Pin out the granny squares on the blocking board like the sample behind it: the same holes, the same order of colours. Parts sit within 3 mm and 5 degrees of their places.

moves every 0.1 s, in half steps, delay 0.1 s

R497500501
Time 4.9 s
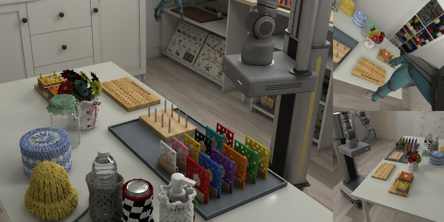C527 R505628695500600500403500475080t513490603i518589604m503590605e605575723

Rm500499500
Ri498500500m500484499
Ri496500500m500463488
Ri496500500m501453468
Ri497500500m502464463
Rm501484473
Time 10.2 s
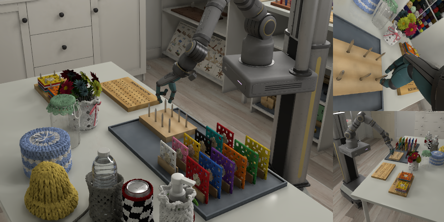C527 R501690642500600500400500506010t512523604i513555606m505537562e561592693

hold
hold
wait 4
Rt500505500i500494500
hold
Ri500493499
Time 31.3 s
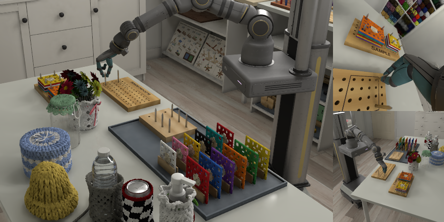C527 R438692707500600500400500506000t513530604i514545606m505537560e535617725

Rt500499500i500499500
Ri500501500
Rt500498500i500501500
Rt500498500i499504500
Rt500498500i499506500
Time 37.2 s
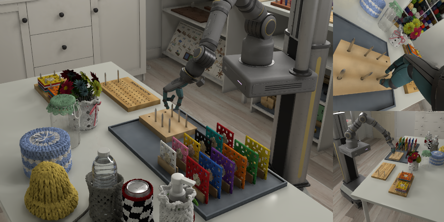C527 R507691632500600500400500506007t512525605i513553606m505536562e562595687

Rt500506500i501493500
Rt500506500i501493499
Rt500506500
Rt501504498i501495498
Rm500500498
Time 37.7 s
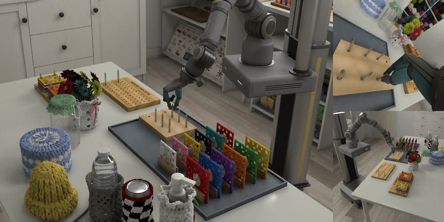C527 R507691632500600500400500506000t512531606i514546606m505536562e562595687

Rt501503498
Ri500496499m500500498
hold
hold
hold
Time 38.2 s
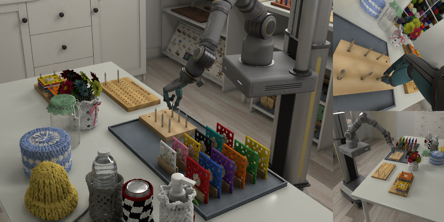C527 R507691632500600500400500506000t513530604i514545606m505536560e562595687

hold
R501486503
R501464503
R492444514
R475434535
R456444564
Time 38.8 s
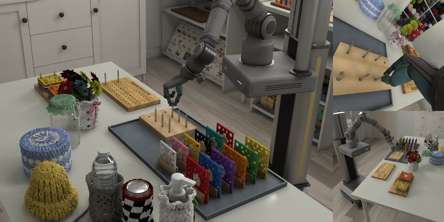C527 R506685633500600500400500506000t513530605i514545606m505536560e564591691

R439464589
R430486605
R425498612
R423504611
R423504611
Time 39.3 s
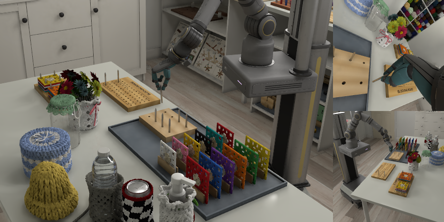C527 R495679650500600500400500506000t513530604i514545606m505536560e564587699

R423506611
R425504612e473506545
R425504612
R425504612
R425506612
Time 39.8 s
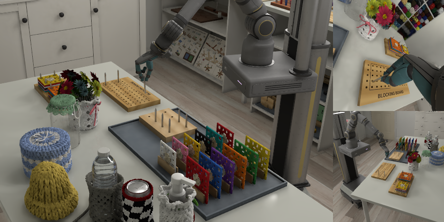C527 R477681676500600500400500506000t513530604i514545606m505536560e557588710

R423506611
R427510606
R434514596
R449522576
R467528547
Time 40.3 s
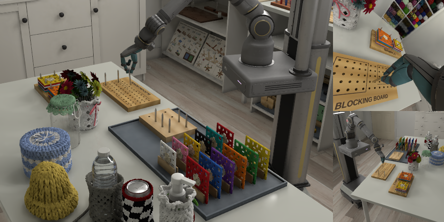C527 R461683698500600500400500506000t513530604i514545606m505536560e550594721

R484526523
R494516508
hold
hold
hold
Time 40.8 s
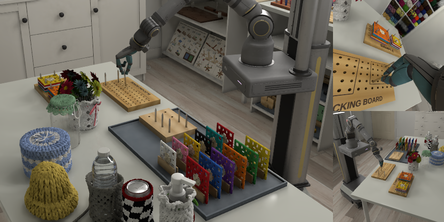C527 R458687703500600500400500506000t513530604i514545606m505536560e547596721

hold
hold
hold
R500500500
Rt499503499m500500499
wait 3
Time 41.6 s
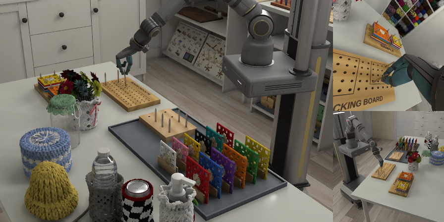C527 R458687702500600500400500506000t512530604i514545606m505536559e547596721

hold
hold
R498500499
R496500500
R496500500
hold
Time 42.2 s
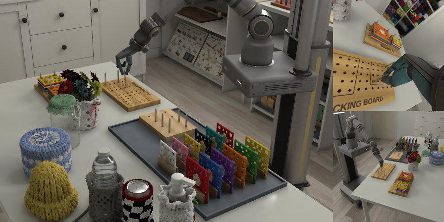C527 R458687702500600500400500506000t512530604i514545606m505536559e547597721

hold
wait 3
R498500499
hold
R498502499t501504499
R500504500
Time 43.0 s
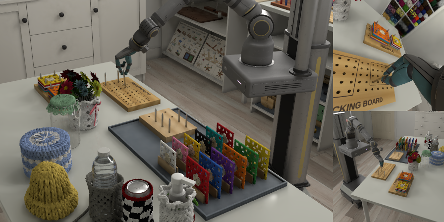C527 R457687702500600500400500506000t512530604i514545606m505536559e547597721

R500506500
R500508500
hold
hold
hold
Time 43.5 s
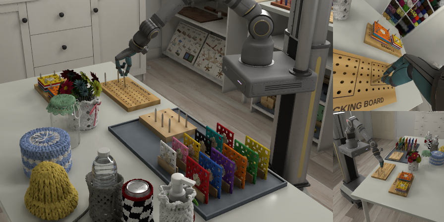C527 R457688702500600500400500506000t512530604i514545606m505536559e546598721

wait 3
R501508503
R504516502
R506520502
R506518500
R504510502
hold
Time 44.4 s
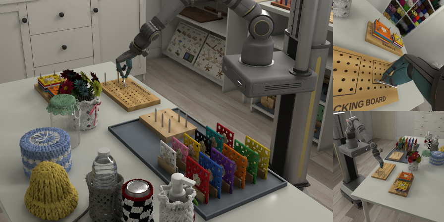C527 R458691702500600500400500506000t513532604i514543605m505536559e546598720

hold
hold
hold
Rt500499500i500501500
Rt500495500i499507500m500500502
Rt500491500i499511500m500500503
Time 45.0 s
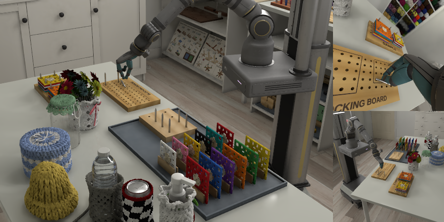C527 R458692702500600500400500506000t513532604i514543605m505536559e546598719

Ri499511500
hold
hold
hold
hold
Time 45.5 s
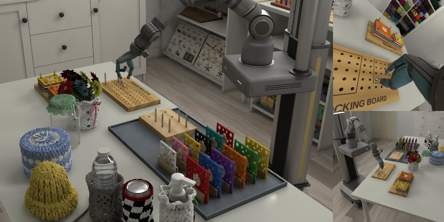C527 R458692702500600500400500506010t513523604i513555605m505536562e546598719

Rt500499501
R500498500
hold
R500496500
R500494500
R500490500
R500472500
R501450498
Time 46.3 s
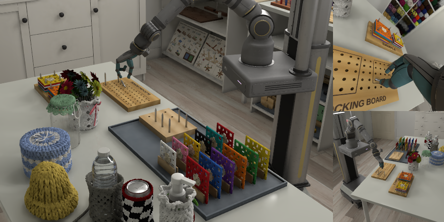C527 R458691702500600500400500506010t512523605i513555605m505536562e546598719

R512440472e525474508
R526442437
R541460402
R550478382
R553492375
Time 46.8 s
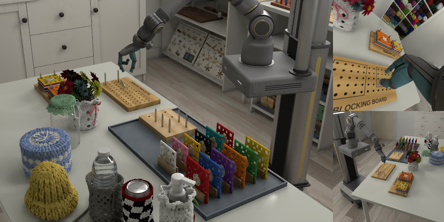C527 R463680691500600500400500506010t512523605i513555605m505536562e551593718

R555498374
R555500374
R555500374e508506449
R553500373
R553500373
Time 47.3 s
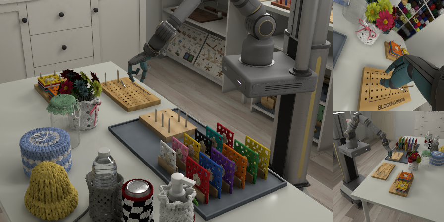C527 R476680661500600500400500506010t512523605i513555605m505536562e555592704

R553500373
R553500373
R555504374
R554508375
R546526396
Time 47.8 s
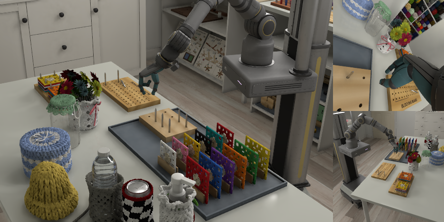C527 R488680634500600500400500506010t512523605i513555605m505536562e556598690

R534548419
R519558454
R509552478
R502534494
hold
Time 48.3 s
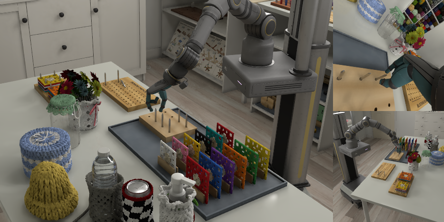C527 R492690623500600500400500506010t512523605i513555605m505536562e556605682

hold
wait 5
R498498504
hold
hold
hold
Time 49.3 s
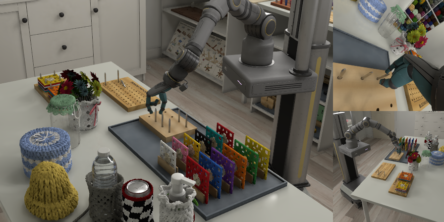C527 R492691623500600500400500506010t512523605i513555605m505536562e555606682

hold
hold
hold
R499500502
R497500501
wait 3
Rt500504500i500498500
Rt500506500i500496500
Rt500506500i500496500
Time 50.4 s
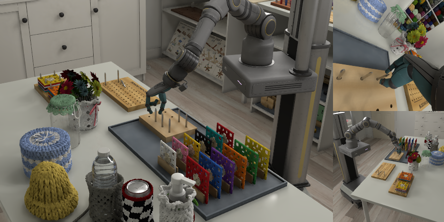C527 R492691623500600500400500506008t513524605i513554605m505536562e555606682

Rt500506500i500495500
Rt500506500i500495500
Rt500506499i501495500
Rt500506499i501495500
Rt500502499i500498499
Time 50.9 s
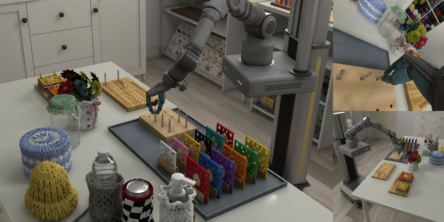C527 R492691623500600500400500506000t513532605i513548606m505536562e555606682

Rt500503499i500497499m500500499
Rm500500498
hold
Rt501503499m500500498
hold
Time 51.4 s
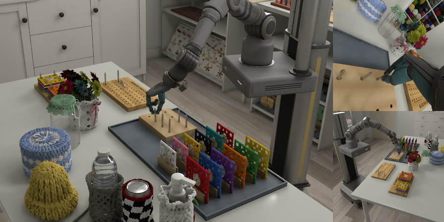C527 R492691623500600500400500506000t512532605i513548606m505536560e555606682

hold
hold
hold
R499494502
R499476502
R497452507
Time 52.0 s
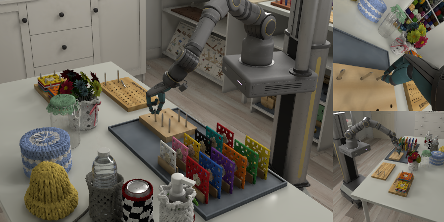C527 R492691623500600500400500506000t513532605i513548606m505536559e555606682

R485436526e499468532
R468434551
R450454579
R437476599
R430494610
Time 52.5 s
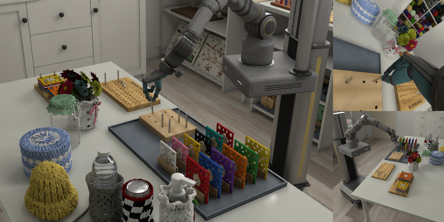C527 R487680630500600500400500506000t513532605i513548606m505536559e555600689

R427502612
R427504612
R428506615
R428504615
R429504613
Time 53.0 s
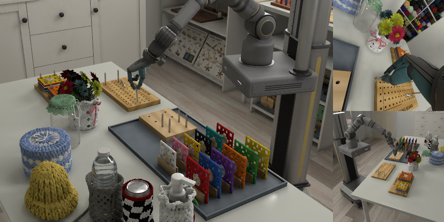C527 R471680656500600500400500506000t513532604i513548606m505536559e551597702

R427504612e470514557
R427504612
R429506613
R429506611
R434512605
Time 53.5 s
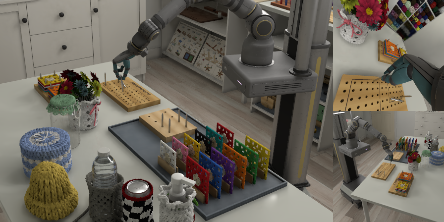C527 R455682679500600500400500506000t513532604i513548606m505536559e544601714

R442518591
R460526564
R477530534
R490522513
hold
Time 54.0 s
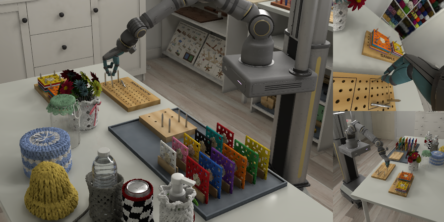C527 R446686694500600500400500506000t513532604i513548606m505536559e540607719

hold
R502500501
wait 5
R500500500
hold
hold
hold
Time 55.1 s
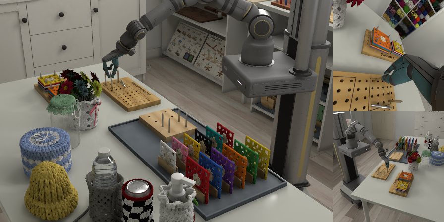C527 R445687695500600500400500506000t513532604i513548606m505536559e539608719

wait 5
R500500500
hold
R498502499
R498502499
R500506500
R500506500
R500506500
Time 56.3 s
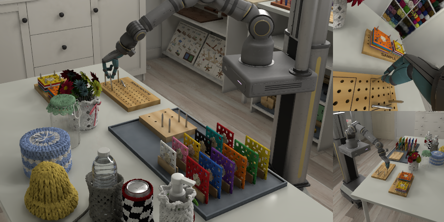C527 R445688694500600500400500506000t513532604i513548606m505536559e539608719

hold
hold
hold
R504506502
R506514502
R506518500
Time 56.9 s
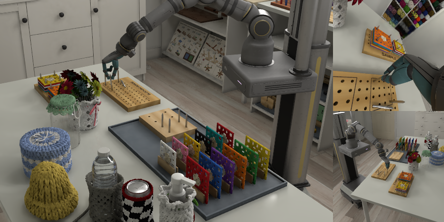C527 R445689694500600500400500506000t513532604i513548606m505536559e539609719

R506516500
R506510500
hold
hold
R500500500
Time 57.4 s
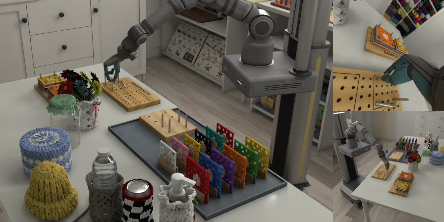C527 R447692694500600500400500506000t513532605i513548606m505536559e539609718

hold
hold
Rt500501500i500498500
Rt500499500i500499500
Ri500501500
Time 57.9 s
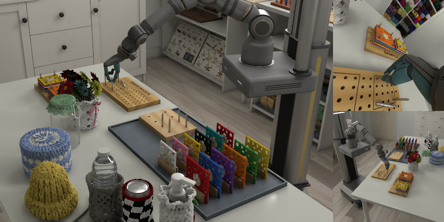C527 R447692694500600500400500506000t513532605i513548606m505536559e539609718

Rt500499500i500502500
Rt500498500i499503500
Rt500497500i499504500
Rt500493500i499507500m500500501
Rm500500502
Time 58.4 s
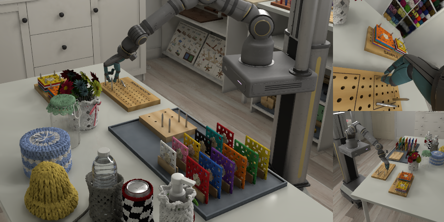C527 R447692694500600500400500506002t513529605i513551606m505536559e539609718

Rt500495500i500503500
Rm500500502
hold
hold
Ri500500499
